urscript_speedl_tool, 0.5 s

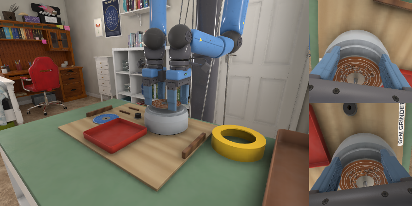R -2 185 627, -1 100 1, 61 0 79, 74. L 82 185 562, 1 100 0, -61 1 -79, 75. Base. Camera 295, -1 31 95, 100 2 0

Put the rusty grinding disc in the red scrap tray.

speedl(in_tool([-0.001, 0.000, -0.036, 0.00, -0.01, 0.00]), a=5) # right
rq_move(55) # right
speedl(in_tool([-0.001, -0.001, -0.033, -0.01, 0.00, 0.00]), a=5) # left
rq_move(55) # left
set_base([0.000, 0.000, 0.000])
